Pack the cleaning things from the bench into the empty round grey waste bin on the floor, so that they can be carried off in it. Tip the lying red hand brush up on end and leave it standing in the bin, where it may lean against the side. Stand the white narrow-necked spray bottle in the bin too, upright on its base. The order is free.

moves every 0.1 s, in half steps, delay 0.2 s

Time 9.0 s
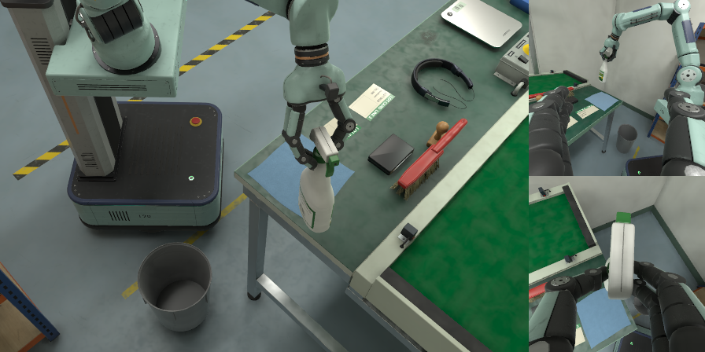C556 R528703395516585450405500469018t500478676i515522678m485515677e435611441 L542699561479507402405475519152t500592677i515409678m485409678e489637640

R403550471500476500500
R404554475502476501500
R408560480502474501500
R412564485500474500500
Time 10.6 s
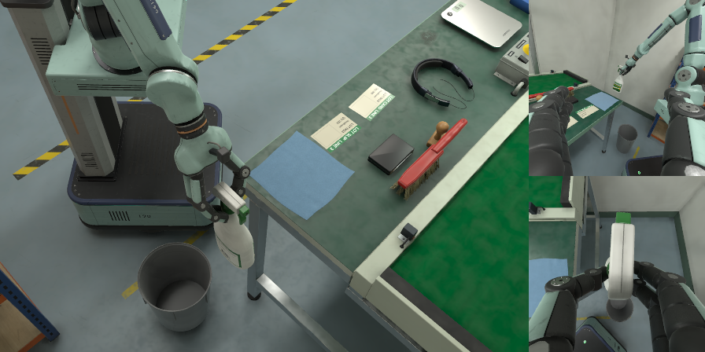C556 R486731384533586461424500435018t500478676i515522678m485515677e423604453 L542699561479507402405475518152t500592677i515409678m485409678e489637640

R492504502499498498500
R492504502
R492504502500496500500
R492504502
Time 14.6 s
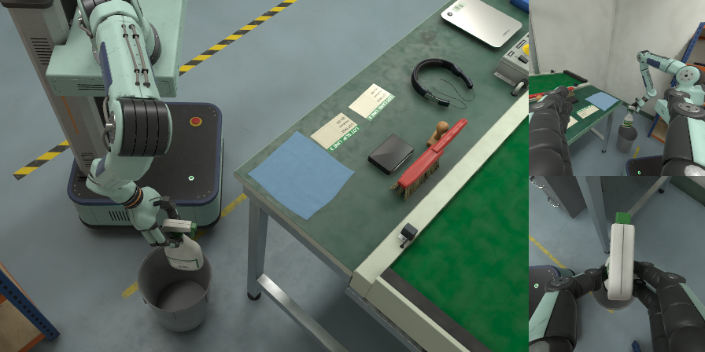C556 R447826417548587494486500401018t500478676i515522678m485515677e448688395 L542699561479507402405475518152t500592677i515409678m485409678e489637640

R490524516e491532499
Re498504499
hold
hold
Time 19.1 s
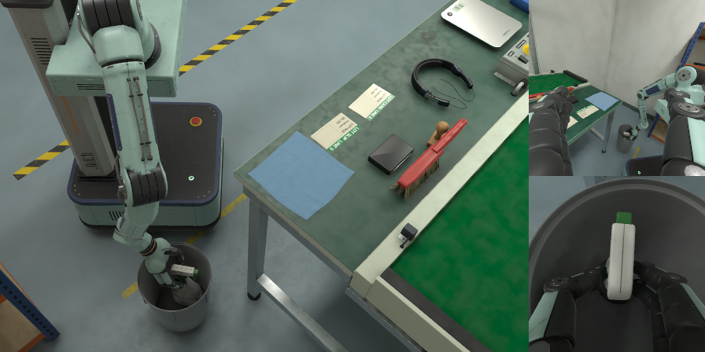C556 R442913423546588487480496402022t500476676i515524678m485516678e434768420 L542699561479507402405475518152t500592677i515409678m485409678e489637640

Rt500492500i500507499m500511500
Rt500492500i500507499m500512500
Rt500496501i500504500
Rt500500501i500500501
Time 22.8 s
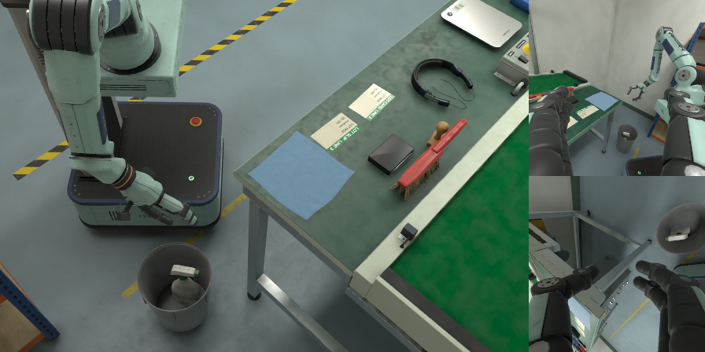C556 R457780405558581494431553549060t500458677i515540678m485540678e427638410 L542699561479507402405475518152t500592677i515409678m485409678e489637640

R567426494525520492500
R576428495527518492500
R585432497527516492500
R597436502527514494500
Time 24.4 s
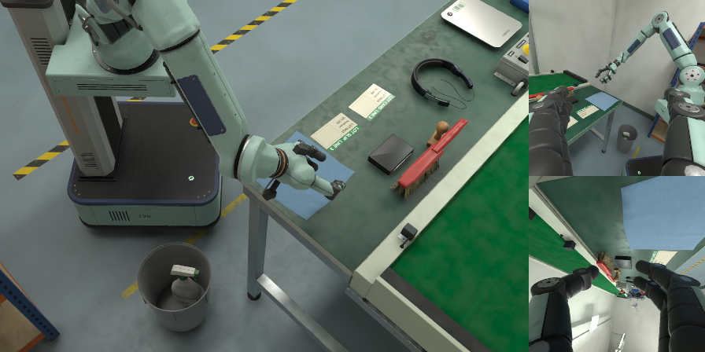C556 R544742412566566536446509584060t500458677i515540678m485540678e452627426 L542699561479507402405475518152t500592677i515409678m485409678e489637640

R613496520511480495500
R608496519507482496500
R608498519505486496500
R600498519503490497500
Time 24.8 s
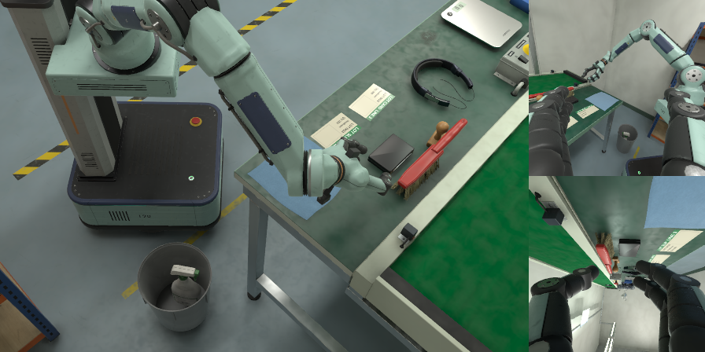C556 R569741417561561551434503575060t500458677i515540678m485540678e469642424 L542699561479507402405475518152t500592677i515409678m485409678e489637640

R582498515503496497500
R555498508501500498500
R526498503
hold
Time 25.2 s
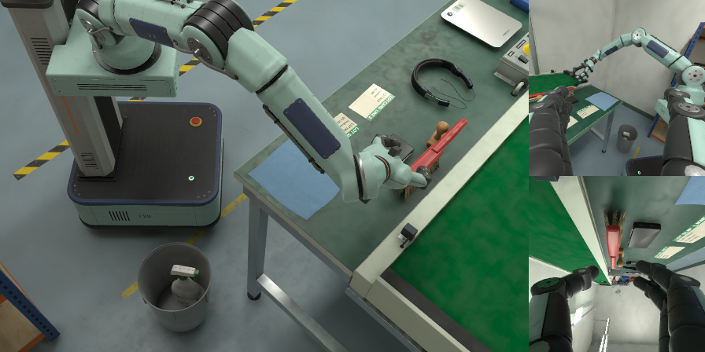C556 R588741421558559557429501571060t500458677i515540678m485540678e483656425 L542699561479507402405475518152t500592677i515409678m485409678e489637640

hold
hold
R508524506t500501500i500499500m500499500
R517550516t500502500i500498500m500498500
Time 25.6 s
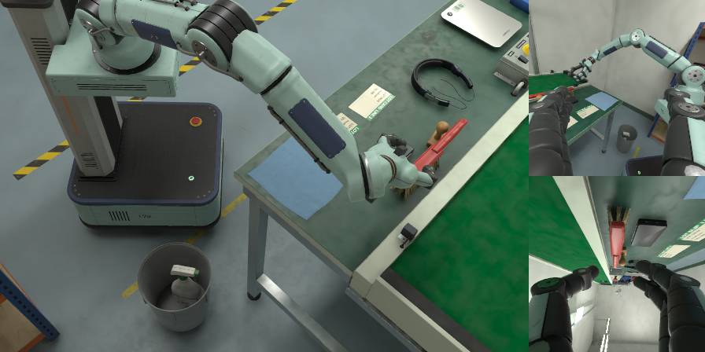C556 R590741421558558557430501571060t500458677i515540678m485540678e485658426 L542699561479507402405475518152t500592677i515409678m485409678e489637640

R524574524499498498500t500504500i500495500m500495500
R527582527t500507499i500495499m500494499e522558497
R529582527t500501500i500499500m500499500
R527574525t500503500i500497500m500497500
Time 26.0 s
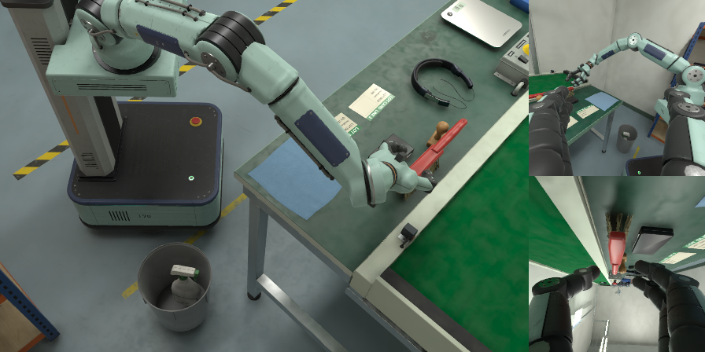C556 R594752424558558557429502570054t500461677i515538678m485538678e488664426 L542699561479507402405475518152t500592677i515409678m485409678e489637640

R521556521t500504500i500496500m500495500
R515540514m500495500
R509520508t500505500i500495500m500495500
Rt500505500i500496500m500495500
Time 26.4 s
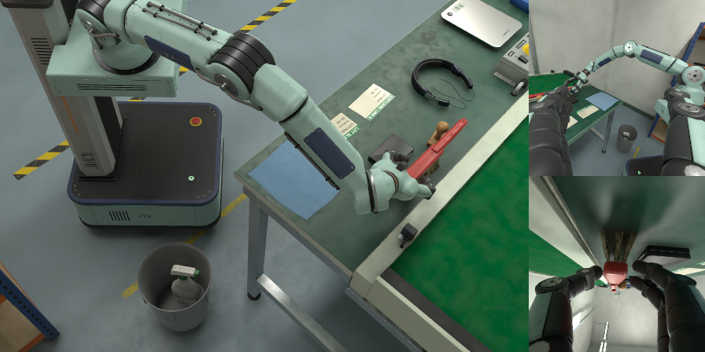C556 R599766429558558557429502570046t500466676i515534678m485533678e493677427 L542699561479507402405475518152t500592677i515409678m485409678e489637640

Ri500496500m500495500
Rt500505500i500496500m500495500
Rt500499500i500496500m500495500
Ri500496500m500495500
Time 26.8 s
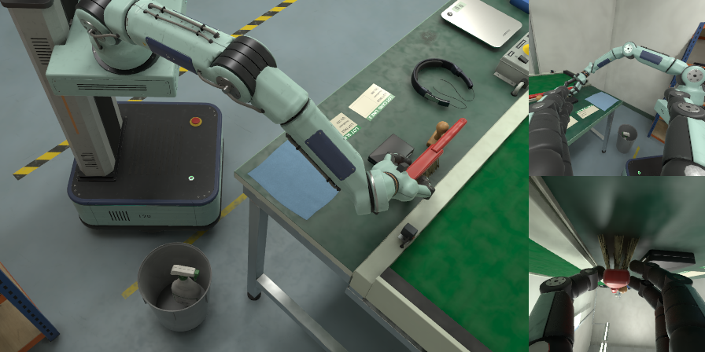C556 R600768430558558557429502570035t500471676i515529678m485527678e494679427 L542699561479507402405475518152t500592677i515409678m485409678e489637640

Ri500496500m500500499
Ri500496500m500501500
Ri500496500m500502500
Ri500496500
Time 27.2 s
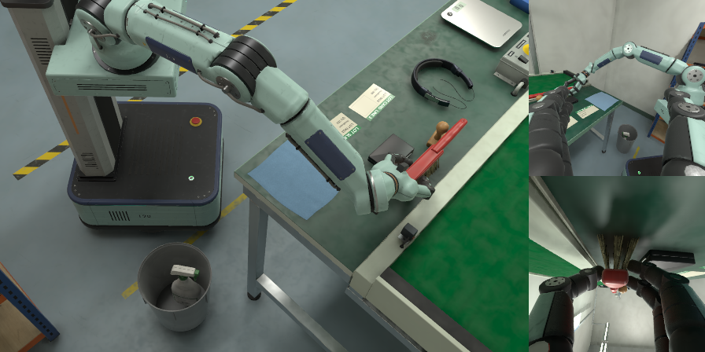C556 R600768430558558557429502571034t500469677i515525678m485525678e494679427 L542699561479507402405475518152t500592677i515409678m485409678e489637640

Ri500496500
Ri500496500
Ri500496500
Ri500496500
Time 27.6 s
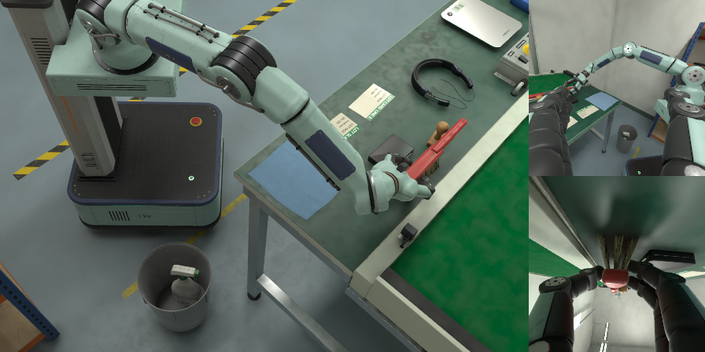C556 R600768430558558557429502571032t500469677i515520678m485526678e494679427 L542699561479507402405475518152t500592677i515409678m485409678e489637640

Ri500496500
Rt500501500i500499500m500499500
Rt500512497i500492497m500491498
Rt500522492i500485493m500483494
Rt500527489i500480491m500479492
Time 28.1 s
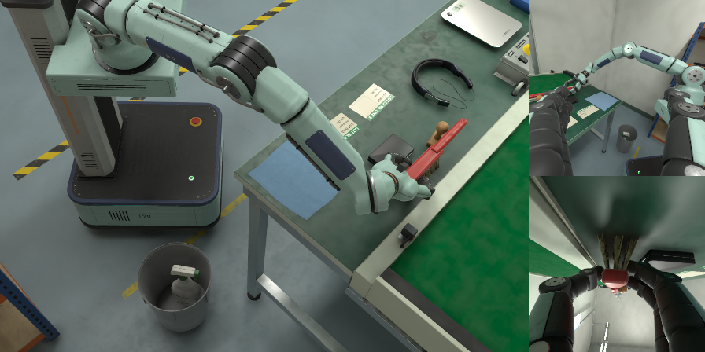C556 R600768430558558557429502571030t500469677i515517678m485526678e494679427 L542699561479507402405475518152t500592677i515409678m485409678e489637640

Rt500522491m500478492
Rt500522491i500484493m500476491
Ri500484494
hold
Ri500485494
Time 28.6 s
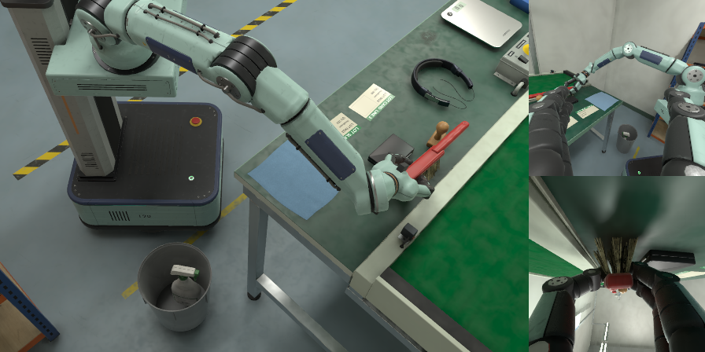C556 R600768430558558557429502570019t500476674i515511676m485524677e494679427 L542699561479507402405475518152t500592677i515409678m485409678e489637640

R500496500
hold
hold
hold
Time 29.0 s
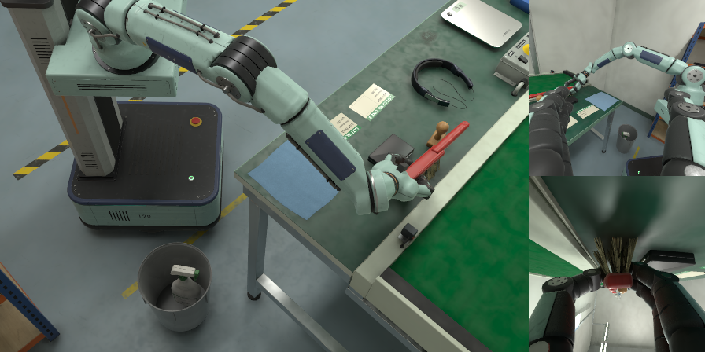C556 R600768430558558557429502570019t500476675i515511676m485523677e494679427 L542699561479507402405475518152t500592677i515409678m485409678e489637640

R500482500
R500464500
R500440500
R498422501
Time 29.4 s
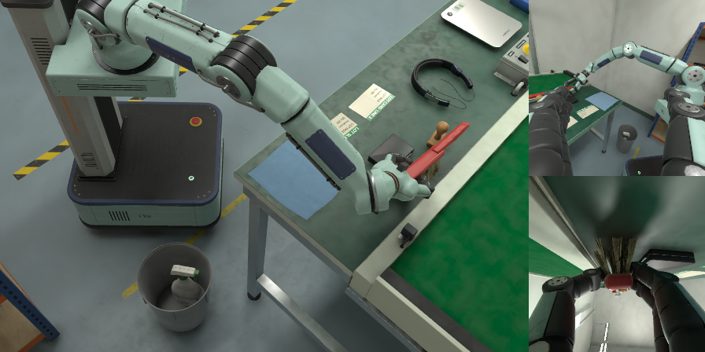C556 R600767430558558557429502571019t500476675i515511676m485523678e494678427 L542699561479507402405475518152t500592677i515409678m485409678e489637640

R500400500
R498386499500500500500
R489376497498504499500
R479376492493508496500
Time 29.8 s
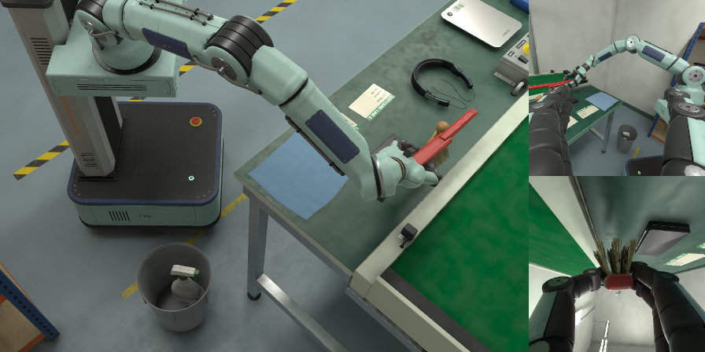C556 R600751430559558556429502571019t500476675i515511676m485523678e492667429 L542699561479507402405475518152t500592677i515409678m485409678e489637640

R460400485485512492500
R445432479481516491500
R436450476479518492500
R426464470475520493500e422408526
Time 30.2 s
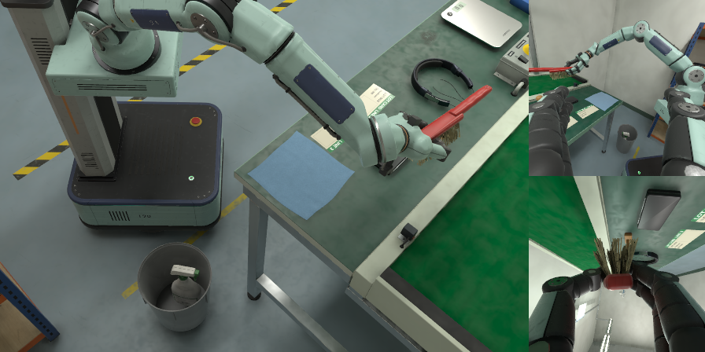C556 R595727428563560549434509574019t500476675i515511676m485523678e482645433 L542699561479507402405475519152t500592677i515409678m485409678e489637640

R414478466472522496500e418416527
R404486460468522497500i500486494m500476490
R392488456463524501500
R390490454461522504500
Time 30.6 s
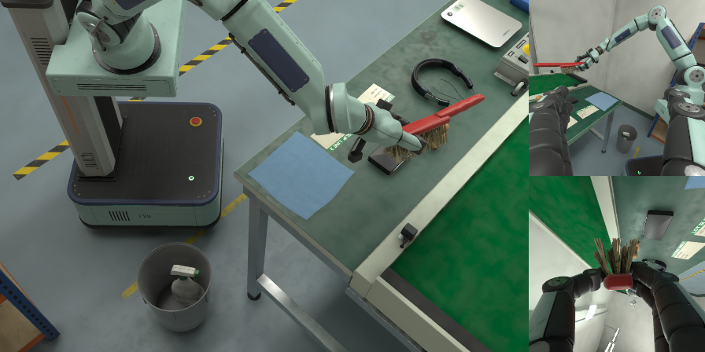C556 R580720421572563527447527580019t500476675i515511676m485523678e465626438 L542699561479507402405475519152t500592677i515409678m485409678e490637640

R405490464468518506500
R424494469473514508500
R435496472478512509500
R454496481485506507500
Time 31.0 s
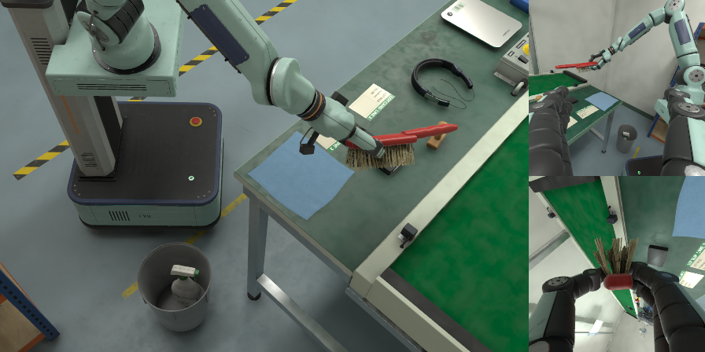C556 R558717411574568498459547578019t500476675i515511676m485523678e446613442 L542699561479507402405475519152t500592677i515409678m485409678e490637640

R476496491490502503500
R490500495494502502500
R491500497497502503500
R488498495497502503500
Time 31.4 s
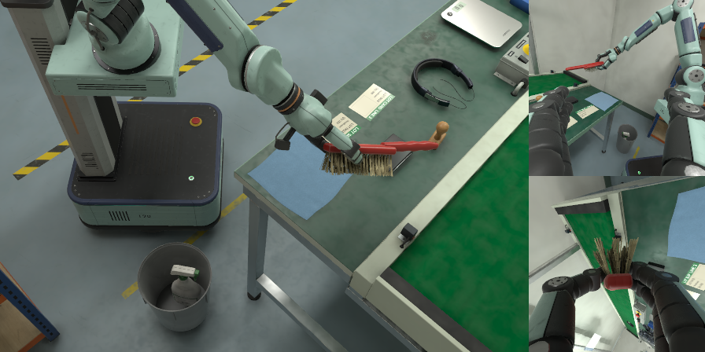C556 R548717407570570486461554574019t500476675i515511676m485523678e438610445 L542699561479507402405475518152t500592677i515409678m485409678e489637640

R488496495
R488498495496502501500t500522492i500486495m500475490
R488496493496502501500
R488496495496502501500
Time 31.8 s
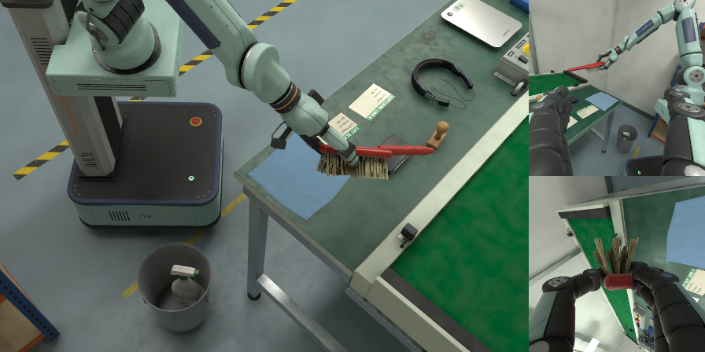C556 R545717406568571483461555573019t500476675i515511676m485523678e437609446 L542699561479507402405475518152t500592677i515409678m485409678e489637640

R488496495496502501500
R488498495496502501500
R486498494496502501500
R486498496496502501500
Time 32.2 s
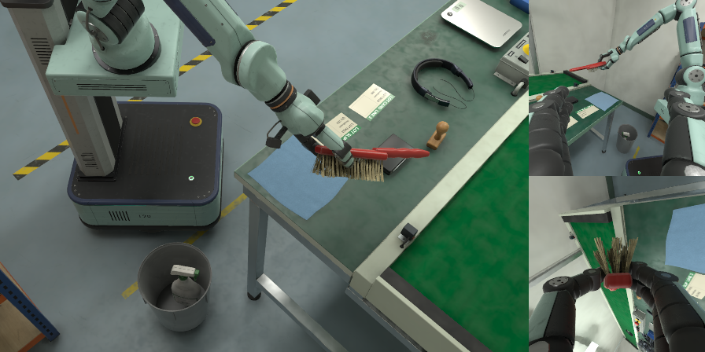C556 R543717405567572480461557572019t500476675i515511677m485523678e435608446 L542699561479507402405475518152t500592677i515409678m485409678e489637640

R488496495496502499500
R488496495496502499500e497496511
R488498493496502499500e500494515
R486496496494502502500e501494516
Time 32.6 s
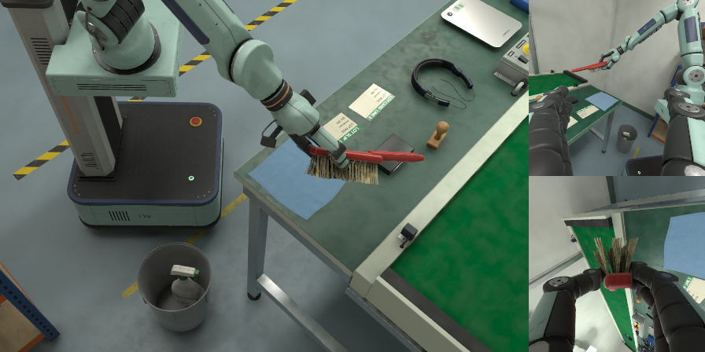C556 R540716403565572477461558571019t500476675i515511677m485523678e434608447 L542699561479507402405475518152t500592677i515409678m485409678e489637640

R485494492494502502500e498492515
R483496493494502502500i500487494m500474489e498494513
R486498494496502501500e499494511
R486498494497502503500e499496511
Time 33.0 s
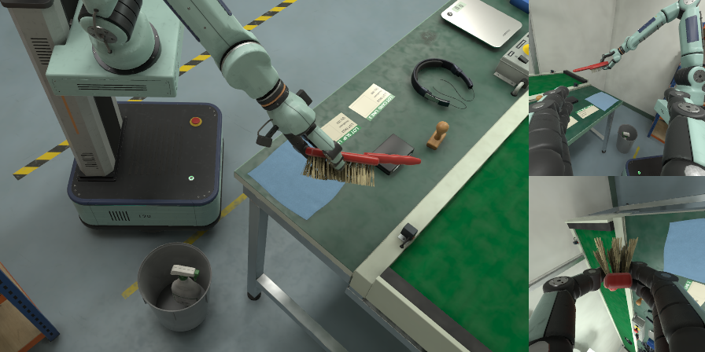C556 R538716402565572474461560570019t500476675i515511677m485523678e434607450 L542699561479507402405475518152t500592677i515409678m485409678e489637640

R486498494495502504500e499496511
R486498494e499496511
R486498494497502503500e499496511
R486498494497502503500e499496511
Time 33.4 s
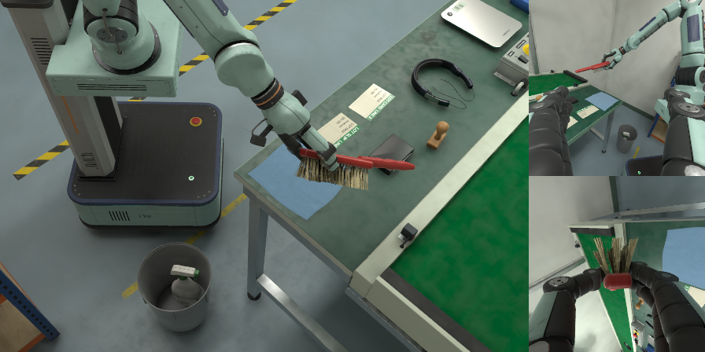C556 R535716401563573472460561568019t500476675i515511676m485523678e434606452 L542699561479507402405475518152t500592677i515409678m485409678e489637640

R486498494497500503500e499496511
R486498494495502504500e502496512
R486498494495502504500e504496513
R485498492495502504500e503494516
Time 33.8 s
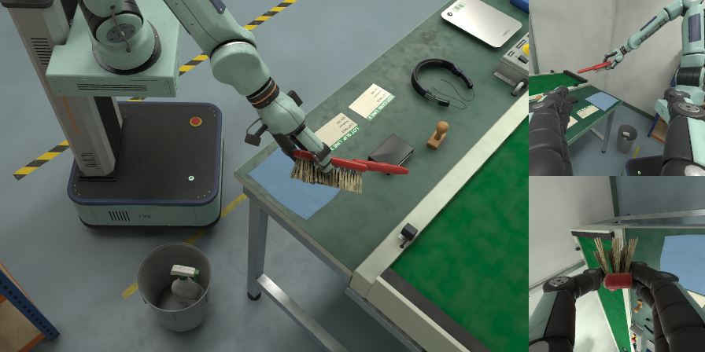C556 R532716400561573469459562567019t500476675i515511676m485523678e433605454 L542699561479507402405475518152t500592677i515409678m485409678e489637640

R486496494494502502500
R486498494496502501500
R486498496497502503500
R486498494497502503500
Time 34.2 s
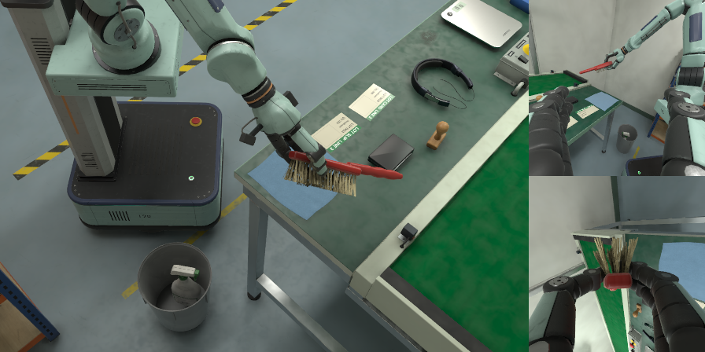C556 R529716398559574466459563566019t500476675i515511676m485523678e434604457 L542699561479507402405475518152t500592677i515409678m485409678e489637640

R486498494497500503500
R486498494495500504500
R481498491493502504500
R459500483488504510500
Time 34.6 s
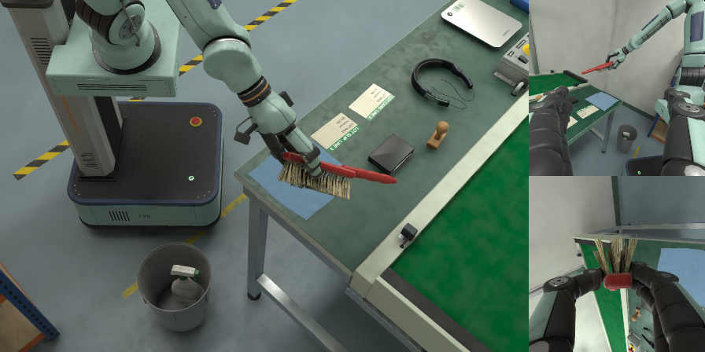C556 R526716397556574464458564564019t500476675i515511676m485523678e434603460 L542699561479507402405475518152t500592677i515409678m485409678e489637640

R434502474486504517500
R417504469484504522500
R403512463480502529500i500488495m500473488
R392522462480502536500
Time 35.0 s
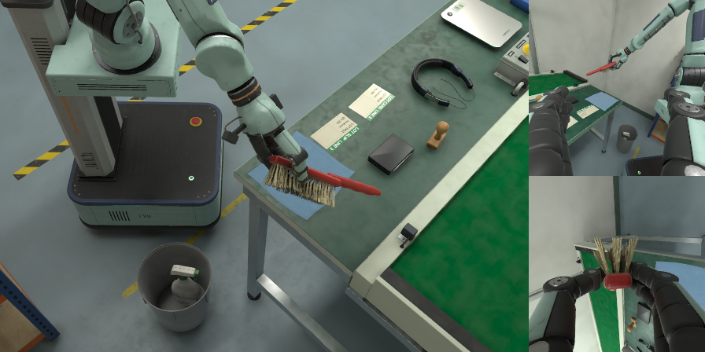C556 R517716393550575457454565560019t500476675i515511676m485523678e436601466 L542699561479507402405475518152t500592677i515409678m485409678e489637640

R388532463483500539500
R389542467486498538500
R403550476490496536500
R418552483494496533500e596534514
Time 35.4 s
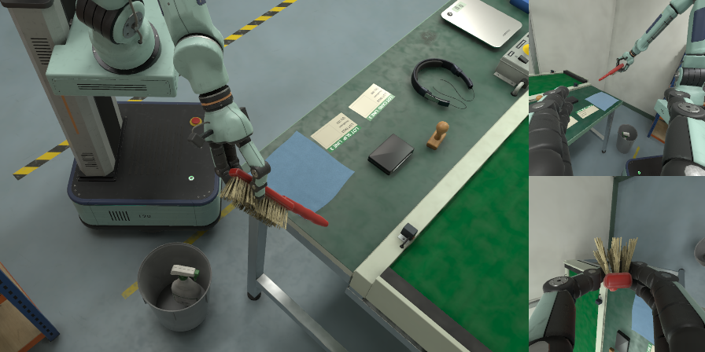C556 R495720385531578446439560552019t500476675i515511676m485523678e444601476 L542699561479507402405475518152t500592677i515409678m485409678e489637640

R428556489495494531500e603544508
R433562493497492530500
R436566497499492532500
R440570502502490533500
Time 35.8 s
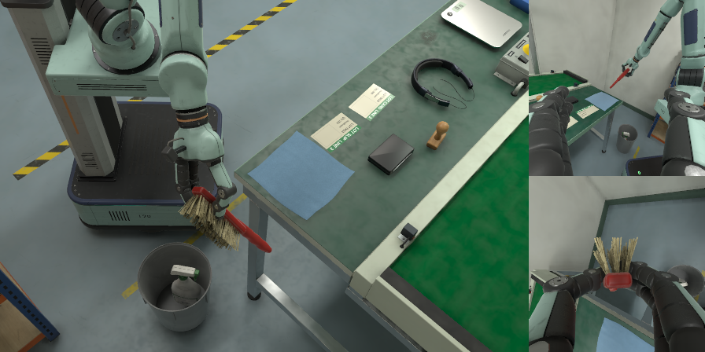C556 R476732381514581443424546546019t500476675i515511676m485523678e463608478 L542699561479507402405475518152t500592677i515409678m485409678e489637640

R443580505504488532500
R446590508506486534500
R452596513508486533500e597616474
R457598517509484531500e587622477
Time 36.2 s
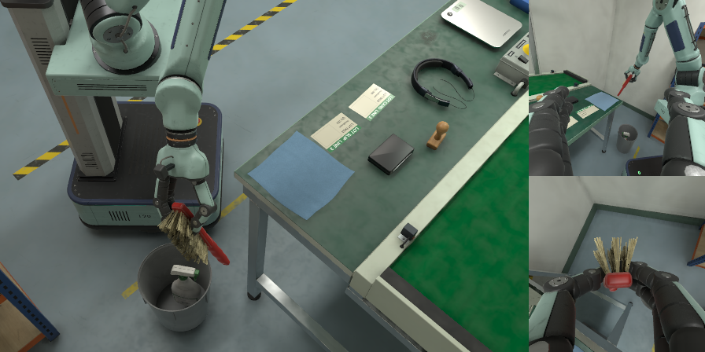C556 R463747381499583444412526540019t500476675i515511676m485523677e486624475 L542699561480507402405475518152t500592677i515409678m485409678e489637640

R463598522507488523500e576628483
R469594522506492513500
R472592523504496507500
R474596525
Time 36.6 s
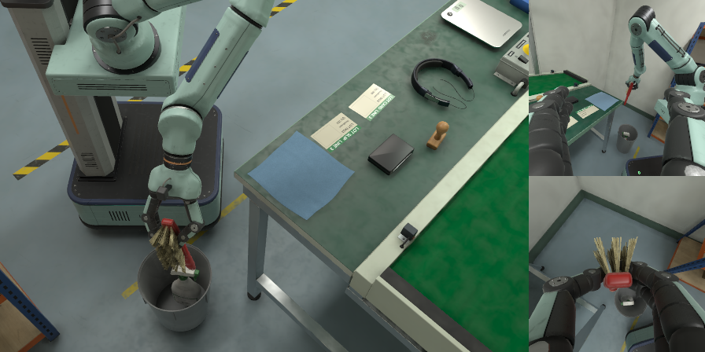C556 R453769384486584447405504531019t500476675i515511676m485523677e506651471 L542699561479507402405475518152t500592677i515409678m485409678e489637640

R477600528
R477604528
R476608530
R472612532
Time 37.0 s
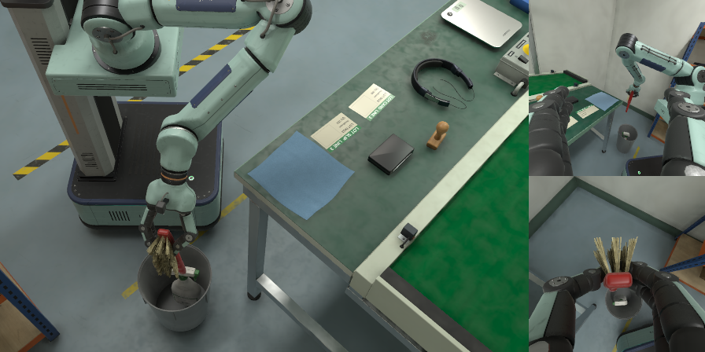C556 R447790389484584449404500529019t500476675i515511676m485523677e515680470 L542699561479507402405475518152t500592677i515409678m485409678e489637640

R472614532
R474610531e487622521
R477600528e484604522
R482580524e483580520
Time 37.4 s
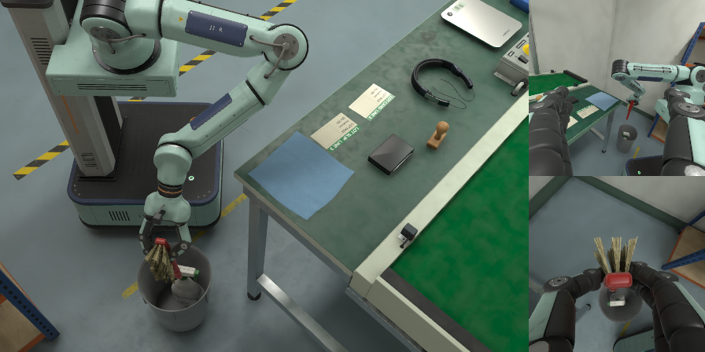C556 R442814395484584449404500529019t500476675i515511676m485523677e517710474 L542699561479507402405475518152t500592677i515409678m485409678e489637640

R485562519e484560517
R489538512e488538510
R495516506e495516504
Re499500498
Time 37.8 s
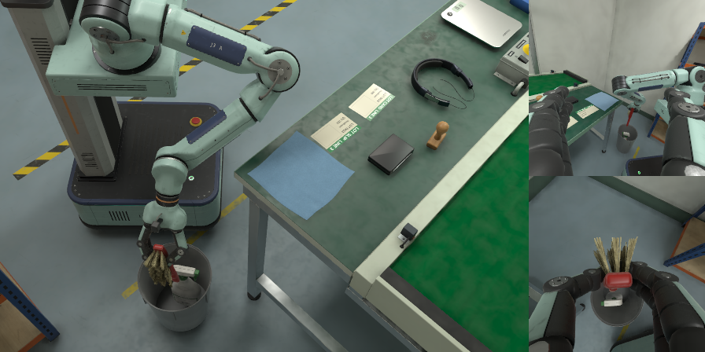C556 R438832401484584449404500529019t500476675i515511676m485523677e513729478 L542699561479507402405475518152t500592677i515409678m485409678e489637640

hold
hold
R497498503500508500500t500521492i500489496m500473487
R492498507500520500500e508474485
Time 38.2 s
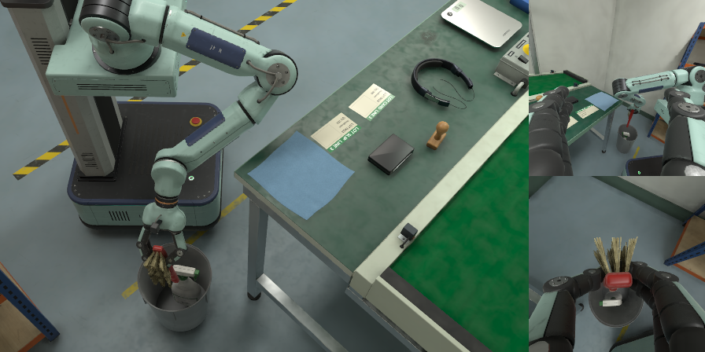C556 R437834401485584449404500529019t500476675i515511676m485523677e513731479 L542699561479507402405475518152t500592677i515409678m485409678e489637640

R488498510502532501500e509464481
R485498511502542501500e506464479
R485498511502546501500e505458469
R485498511502546501500e502452453
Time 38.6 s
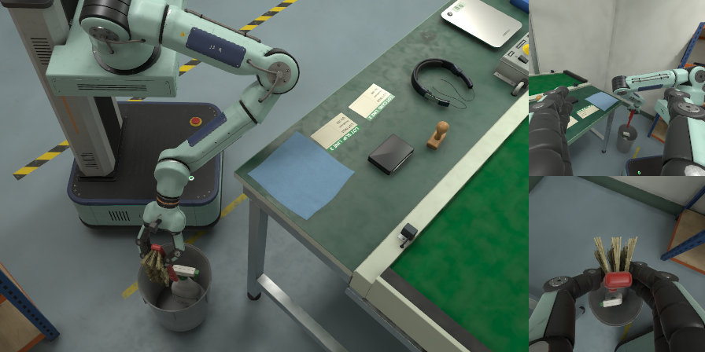C556 R435834402478585452409500542019t500476675i515511677m485523677e514727476 L542699561479507402405475518152t500592677i515409678m485409678e489637640

R485498511502546501500e498448440
R483498512502546501500e493446429
R484498509502546501500e485444417
R484498509502544501500e473438399
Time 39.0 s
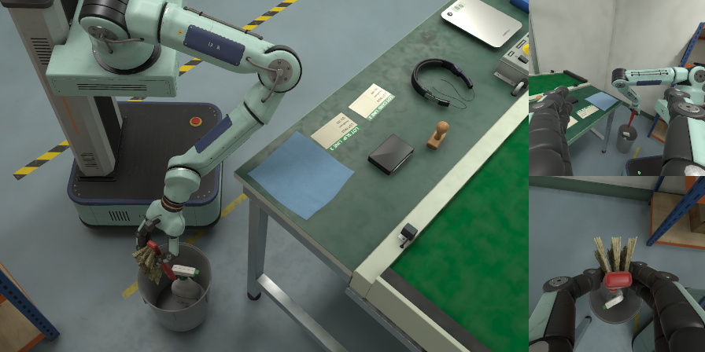C556 R432834405463585463428499569019t500476675i515511677m485523677e514718468 L542699561479507402405475518152t500592677i515409678m485409678e489637640

R483498507502540499500e466440397
R486498509502532499500
R490496507502520499500
R497498503
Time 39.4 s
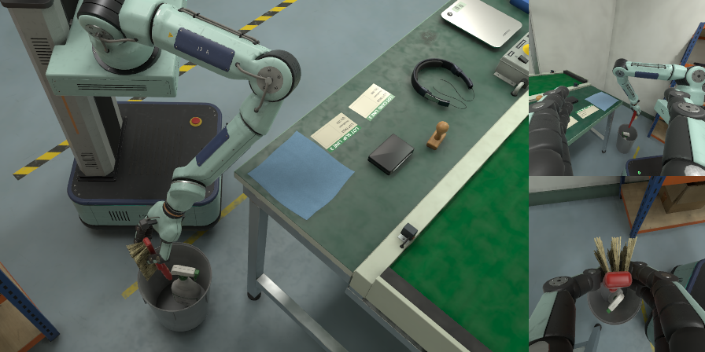C556 R428834407453585477453498588019t500476675i515511677m485523677e510706450 L542699561479507402405475518152t500592677i515409678m485409678e489637640

R500500500502502499500
hold
R500498500
R501498502501502502500
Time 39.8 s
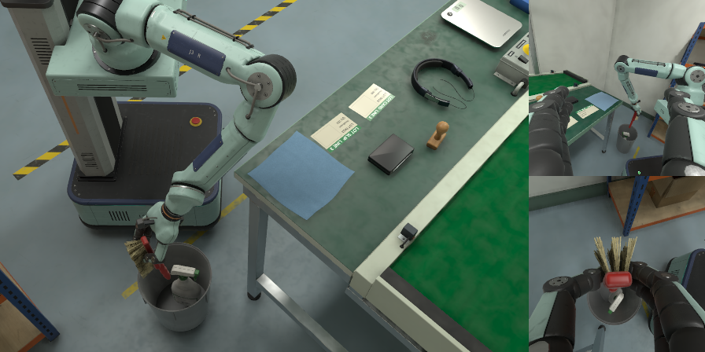C556 R426834408451585482461497592019t500476675i515511677m485523677e507702443 L542699561479507402405475518152t500592677i515409678m485409678e489637640

R505498503499502504500
R509498501498502507500
R511498503499500509500
R513498502499500509500
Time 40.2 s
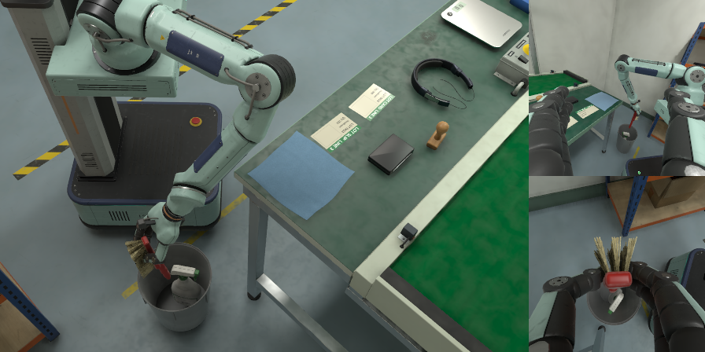C556 R427834408450585483462496593019t500476675i515511677m485523677e506701442 L542699561479507402405475518152t500592677i515409678m485409678e489637640

R511500503499500509500
R511500503499500509500
R511500503499500509500e499496498
R507498502498500507500e499496498
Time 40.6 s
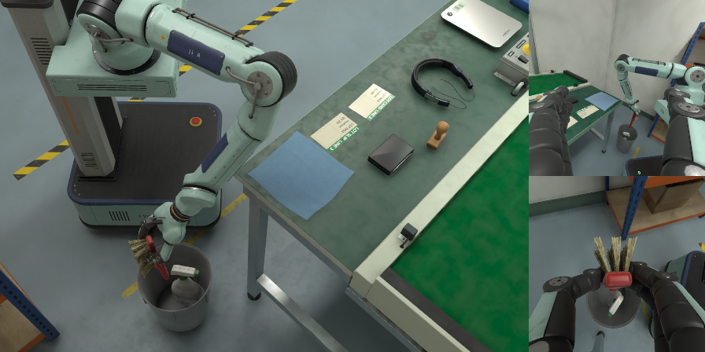C556 R429834409444581482463495593019t500476675i515511677m485523677e507701443 L542699561479507402405475518152t500592677i515409678m485409678e489637640

Re499496498
R502498499
hold
hold
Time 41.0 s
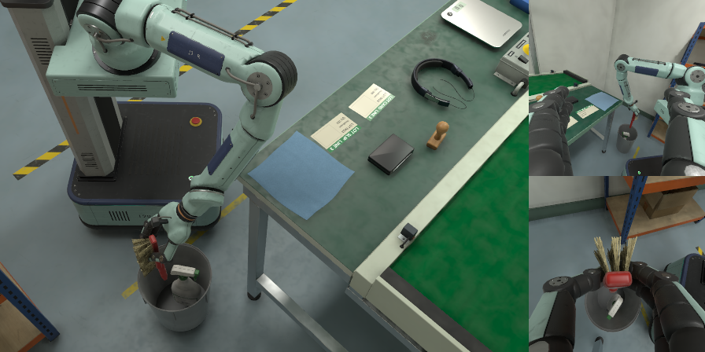C556 R430834409440578481463494593019t500476675i515511677m485523677e507701443 L542699561479507402405475518152t500592677i515409678m485409678e489637640

hold
hold
hold
Re495492489
hold
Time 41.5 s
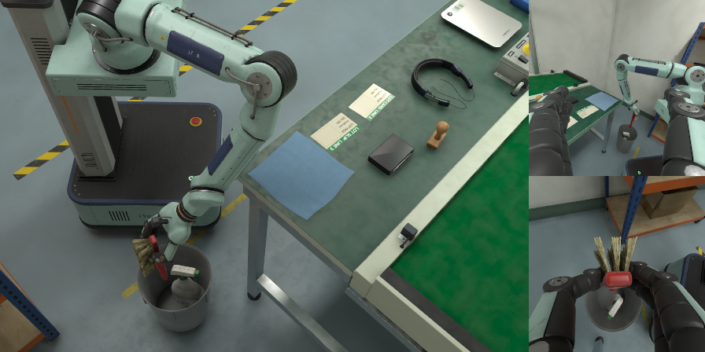C556 R431834409441578481463494593019t500476675i515511677m485523677e507700443 L542699561479507402405475518152t500592677i515409678m485409678e489637640

Re487492477
hold
R500498500e482486470
Re479486465
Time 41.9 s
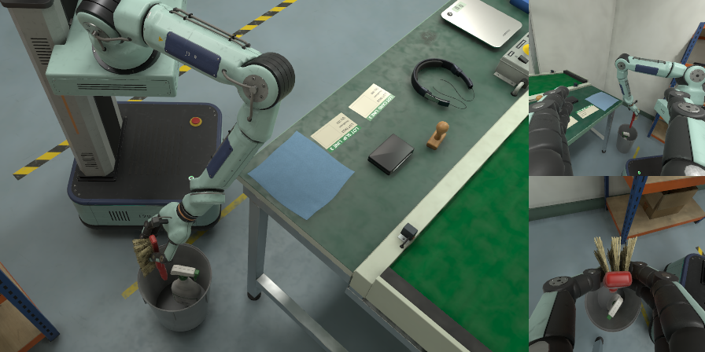C556 R431834409441578481463494593019t500476675i515511677m485523677e505699440 L542700561479507402405475518152t500592677i515409678m485409678e490637640

Re476486461 Le502500501
Re474484462
Re468486457
Re463484453
